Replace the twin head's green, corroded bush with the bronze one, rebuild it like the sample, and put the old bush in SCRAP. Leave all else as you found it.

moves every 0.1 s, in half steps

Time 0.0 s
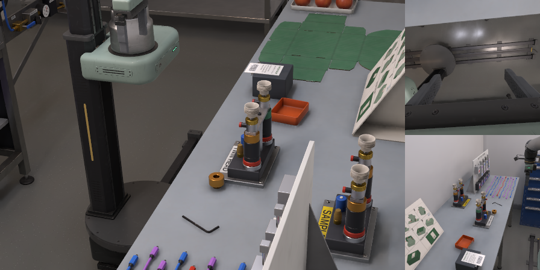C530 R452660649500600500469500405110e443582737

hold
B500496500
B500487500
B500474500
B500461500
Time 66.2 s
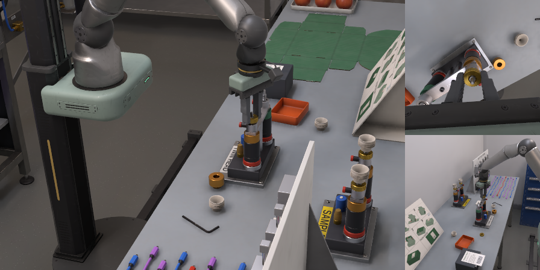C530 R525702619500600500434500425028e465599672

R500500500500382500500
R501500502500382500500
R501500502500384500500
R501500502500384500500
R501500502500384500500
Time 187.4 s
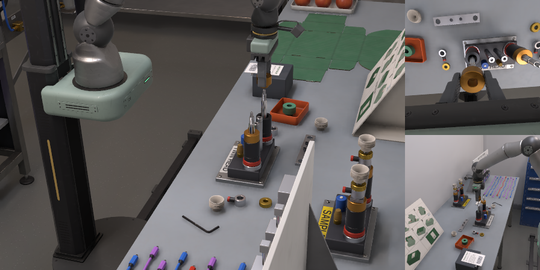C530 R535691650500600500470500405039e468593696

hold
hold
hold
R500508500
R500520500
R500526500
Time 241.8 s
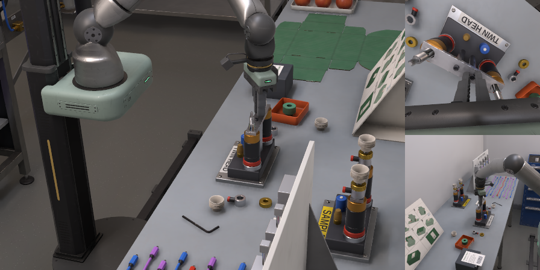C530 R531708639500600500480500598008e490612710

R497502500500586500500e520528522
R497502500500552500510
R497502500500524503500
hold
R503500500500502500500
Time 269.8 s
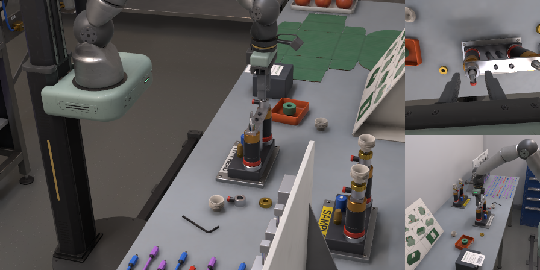C530 R535698650500600500470500405042e472596698

R496450485
R488454459
R477456432
R471464411
R469476402e506512459
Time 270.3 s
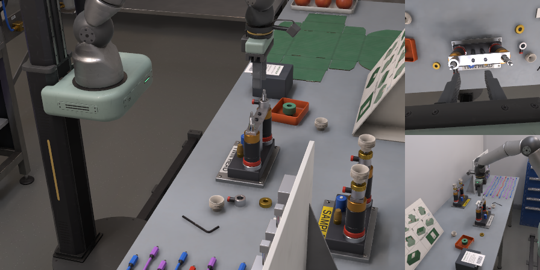C530 R530686636500600500470500405042e468594693

R468492398500498500500e512518454
R468506398e513524449
R468526401
R470544407
R473562417
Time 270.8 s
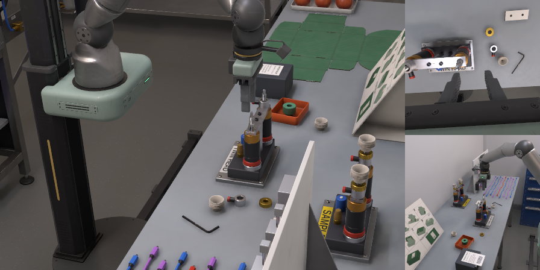C530 R522690609500600500471500404042e472601678

R477576429
R481588444
R485596456
R490602467
R491604476
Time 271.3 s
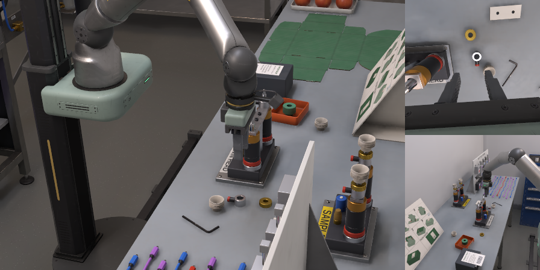C530 R517714594500600500471500404042e477614664

R495602484500498500500
R498592491e524550476
R499570496
R500544500
R497520500
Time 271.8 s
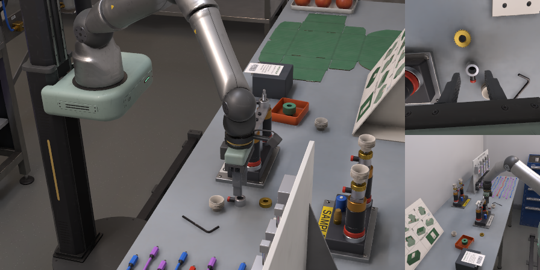C530 R516736592500600500472500404042e482626658

hold
hold
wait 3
R503500500
hold
hold
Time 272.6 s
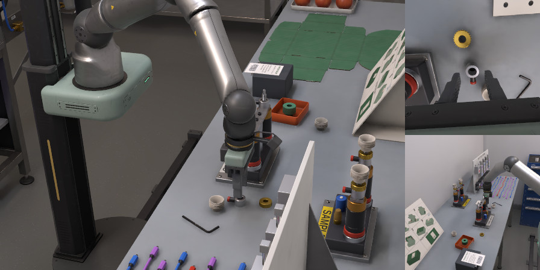C530 R516737592500600500472500404042e482626658

hold
R498510501
R498522501
R500534500
R500538500
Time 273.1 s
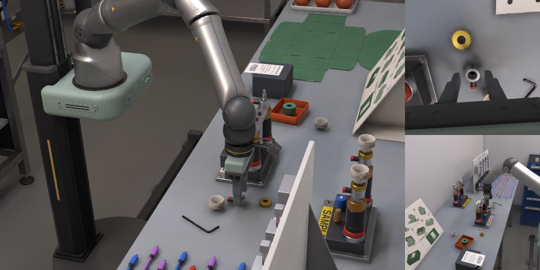C530 R516742592500600500472500404042e483628657

R500530500
R500520500
R500510500
hold
hold
R500500500500500500460
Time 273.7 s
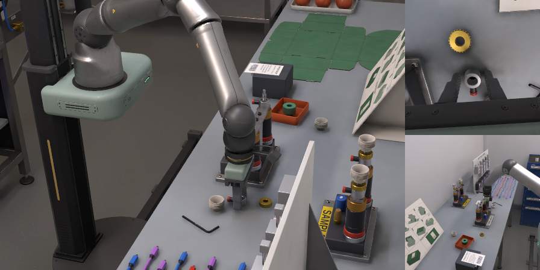C530 R516746592500600500472500404042e484631655

R500500500500500500460
R500500500500500500464
hold
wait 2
R500486500
R500470500
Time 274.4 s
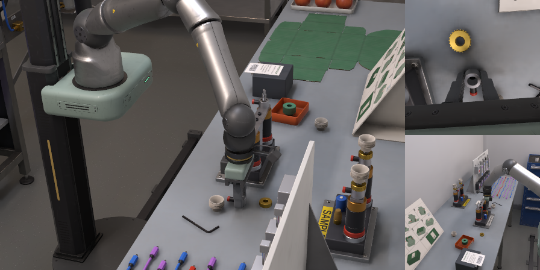C530 R516745592500600500472500404027e483631655

R501444502
R501422504
R501406507500502500500
R503400510
R507400515
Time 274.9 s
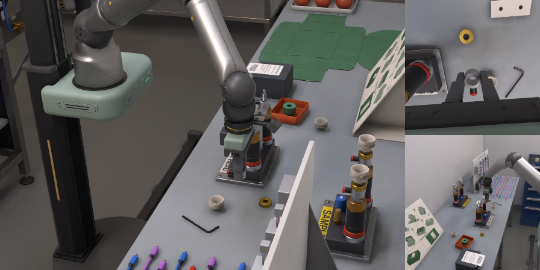C530 R517723594500600500471500404027e479618662

R507402522e485454540
R509404531
R515408542
R518418552
R520430564
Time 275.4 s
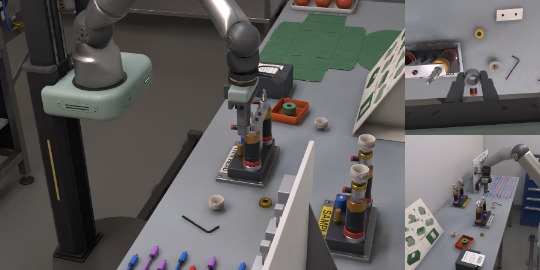C530 R520698603500600500471500404027e474605674

R524452573500502500500
R524478573
R519502554
R511512530
R504512512
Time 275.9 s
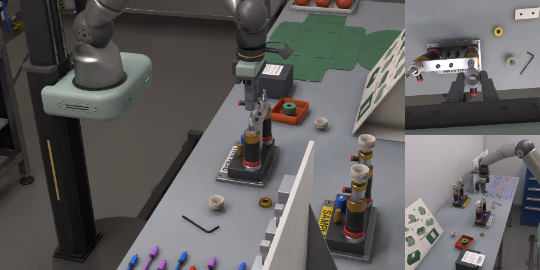C530 R525693619500600500470500404027e472599683

hold
hold
hold
R499510498
R499520498
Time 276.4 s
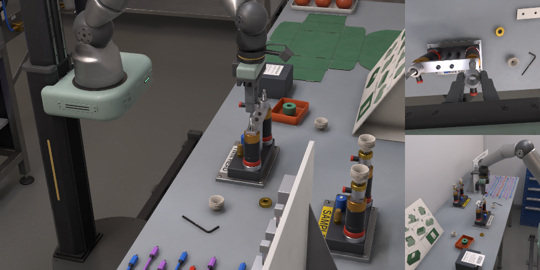C530 R525695619500600500470500404027e472599683

R500528500
R500532500
R500532500
R500532500
R500532500
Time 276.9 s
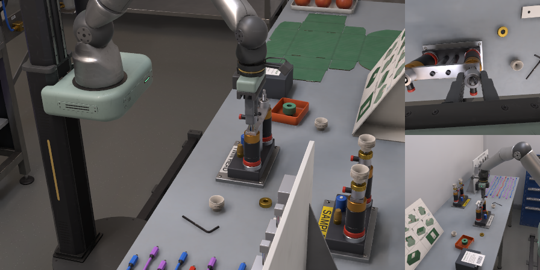C530 R525703619500600500470500404027e475602682

R500530500
R500524500
R500516500
R500508500
hold
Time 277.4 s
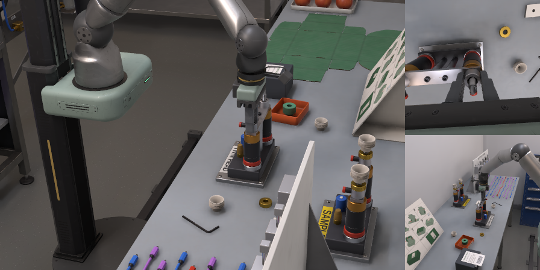C530 R525708619500600500470500404027e476604681

hold
R500500500500500500515
hold
hold
hold
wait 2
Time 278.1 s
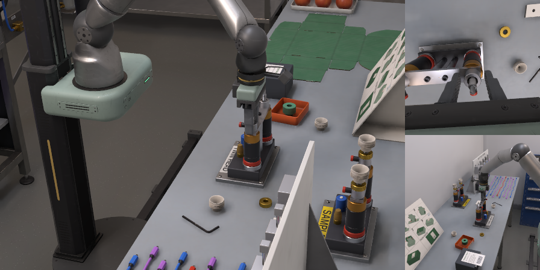C530 R525708619500600500470500404042e476604681

R500488500
R500474500e499494511
R500456500e493488513
R501444502
R500442497
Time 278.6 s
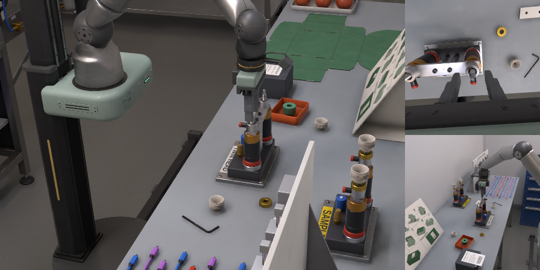C530 R525697619500600500470500404042e474601683

R501450492
R508460471
R510474449
R517504431
R519530424
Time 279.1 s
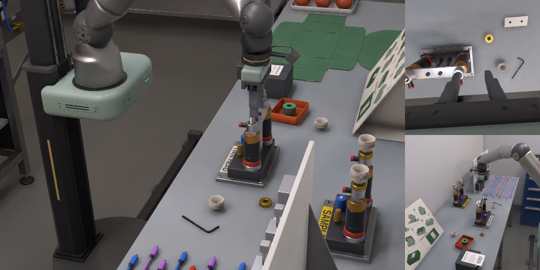C530 R528692607500600500470500404042e475604677

R517556428
R513574439500502500500
R511586453
R508594465499500498503
R504596476
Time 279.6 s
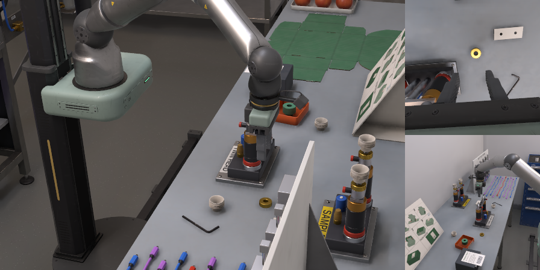C530 R531714593500600500470500405045e482621663

R504596482
R503592488e524554481
R501584494e521548488
R502562499e513534490
R500538500500502500500e507520492
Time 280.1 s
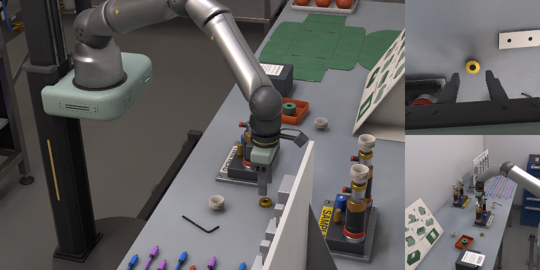C530 R532736591500600500470500405045e487634658

R500516500e502508496
hold
R499500498
hold
hold
hold
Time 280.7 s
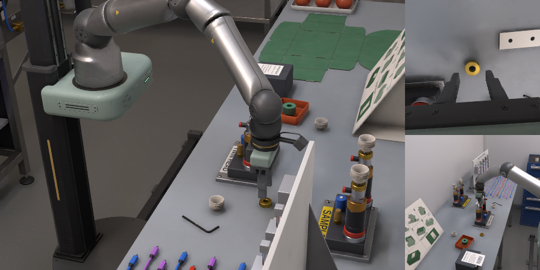C530 R532737591500600500469500405045e488635657

R503512500
R503524500
R502534499
R502536499
R500532500
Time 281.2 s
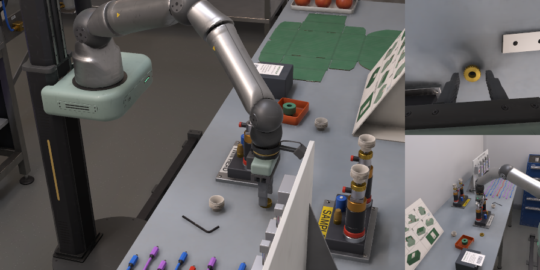C530 R532743591500600500469500405045e489640656

R500522500
R500510500
hold
hold
R500500500500500500460
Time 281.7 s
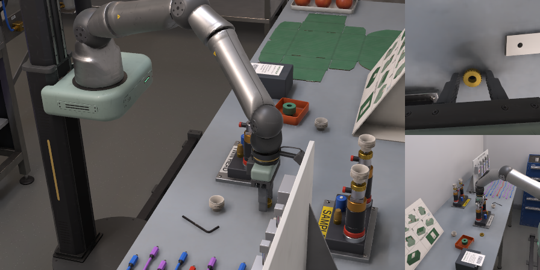C530 R532746591500600500469500405045e489641655

R500500500500500500460
R498500501500500500460
R498500501500500500490
R500500500500500500490
R500500500500500500490
R500500500
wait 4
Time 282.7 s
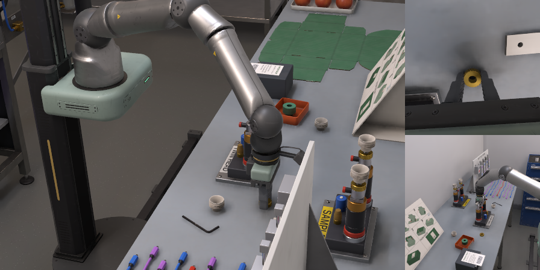C530 R532746591500600500469500405028e489641655

R500484500
R500466500500494500500
R500440503500472500500
R501418504500448500500
R499406508500420500500
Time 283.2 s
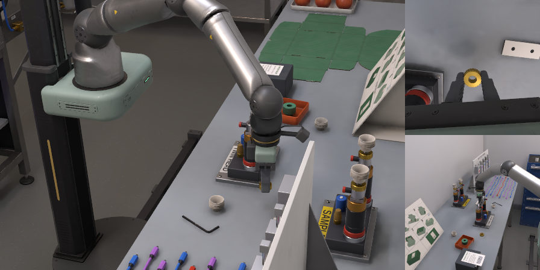C530 R532731592500600500498500400028e486633657

R496406514500398500500
R493406521500388500500e464436513
R494406528500388500500
R493410536501388502500
R489416541500388500500
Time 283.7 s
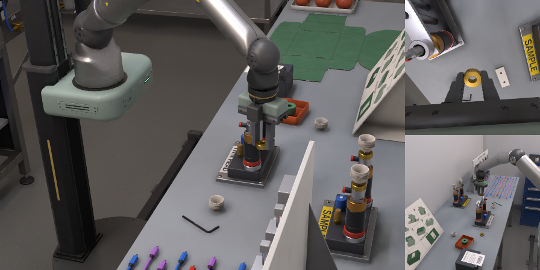C530 R530706599500600500586500449028e475615660

R488424556500386500500
R485432565500390500500
R483448569500404500500
R484468566501426502500
R488492553501456502500
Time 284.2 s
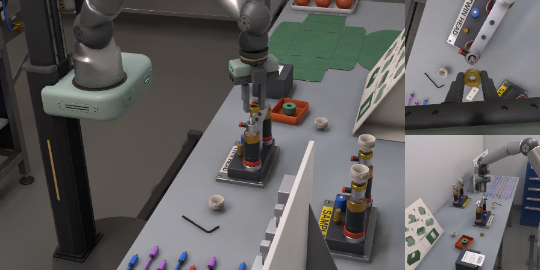C530 R526692616500600500595500533028e462599668

R492506532500482500500
R496508514500494500500
hold
hold
hold
R500508500
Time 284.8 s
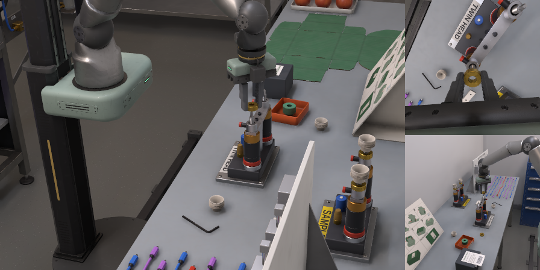C530 R525693619500600500593500537028e460597670

R501518502
R500526500
R500526500
R500524500
R500522500
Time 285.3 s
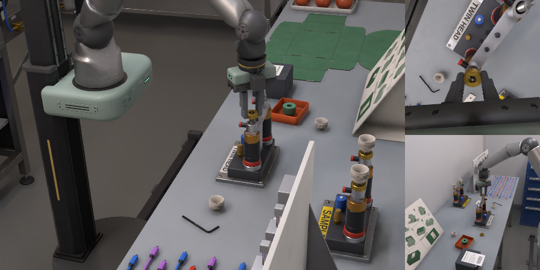C530 R525700619500600500593500537028e462599669

R500518500
R500514500
hold
R500506500
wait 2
R500506500500550500500e514502514
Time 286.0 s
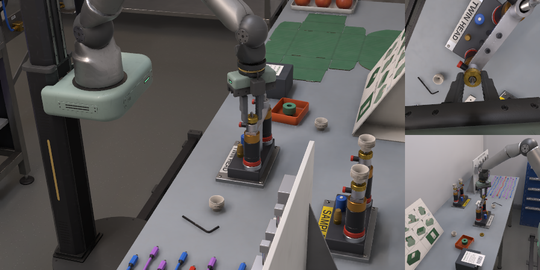C530 R525702619500600500593500537028e463600668

R500506500500600500500
R500506500500616500500
R500506500500618500500
R500506500500618500500
R500506500500620500500
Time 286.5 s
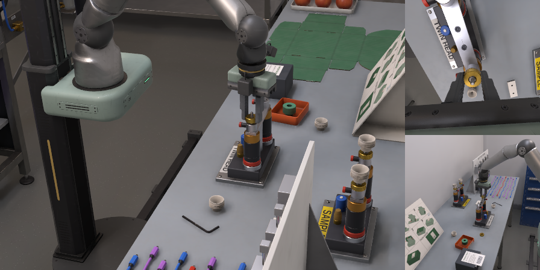C530 R525702619500600500580500440028e468600674

R500506500500618500500e527506527
R498506501500618500500
R498506501500618500500
R498504501500620500500
R498504501500620500500
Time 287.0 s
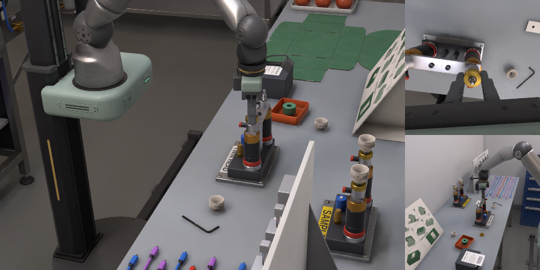C530 R525702619500600500481500402028e474602681

R498504501500618500500e528512529
R498504501500618500500
R498504501500618500500
R498504501500618500500
R498504501500620500500
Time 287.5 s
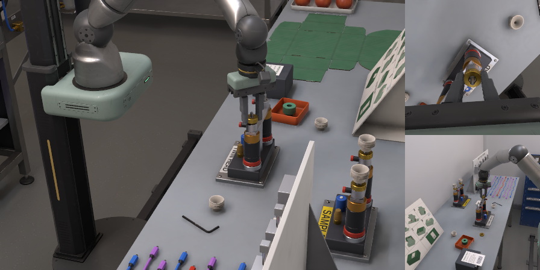C530 R525702619500600500404500473028e481605688

R500504503500620500500e531522529
R500504503500618500500
R500504503500618500500
R500504503500618500500
R501504502500618500500
